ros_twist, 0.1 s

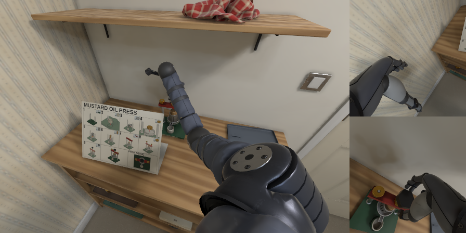R 575 -553 225, -1 0 -100, 36 -93 0, 57, tips 15 10 124, 24 83 125, 6 83 125, -10 41 63, -21 39 57. L 555 253 428, 0 0 -100, -100 0 0, 96, tips 15 12 123, 21 -106 124, 4 -106 125, -13 -107 122, -28 -104 102. Base. Head -47 41. Camera 107 -62 670, 51 -55 -66, -73 -68 0

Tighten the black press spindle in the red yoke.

right_twist: {linear: {x: -0.004, y: -0.003, z: -0.004}, angular: {x: -0.03, y: 0.00, z: 1.90}}
right_gripper: {position: 0.058}
right_thumb: {thumb_x: 0.000, thumb_y: 0.000, thumb_z: 0.000}
right_index: {index_x: 0.000, index_y: 0.000, index_z: 0.000}
right_middle: {middle_x: 0.000, middle_y: 0.000, middle_z: 0.000}
right_ring: {ring_x: 0.000, ring_y: -0.017, ring_z: 0.013}
right_little: {little_x: -0.005, little_y: 0.000, little_z: 0.012}
left_twist: {linear: {x: 0.000, y: 0.000, z: 0.000}, angular: {x: 0.00, y: 0.00, z: 0.00}}
left_gripper: {position: 0.096}
left_thumb: {thumb_x: 0.000, thumb_y: 0.000, thumb_z: 0.000}
left_index: {index_x: 0.000, index_y: 0.000, index_z: 0.000}
left_middle: {middle_x: 0.000, middle_y: 0.000, middle_z: 0.000}
left_ring: {ring_x: 0.000, ring_y: 0.000, ring_z: 0.000}
left_little: {little_x: 0.000, little_y: 0.000, little_z: 0.000}
cmd_vel: {linear: {x: 0.000, y: 0.000}, angular: {z: 0.00}}
head: {pan: 0.00, tilt: 0.00}
